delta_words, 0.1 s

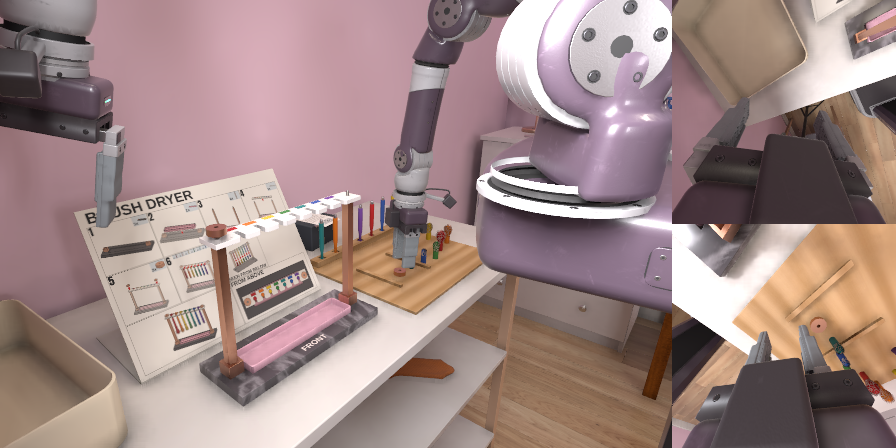R 147 401 869, -4 100 -1, -26 0 97, 42. L -277 119 391, -25 97 3, 95 25 18, 94. Base. Camera 486, 0 35 94, 100 1 0

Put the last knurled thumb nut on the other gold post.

R right 2 down 19 away 31 tipaway 1 tipright 1 L right 1 B500500500
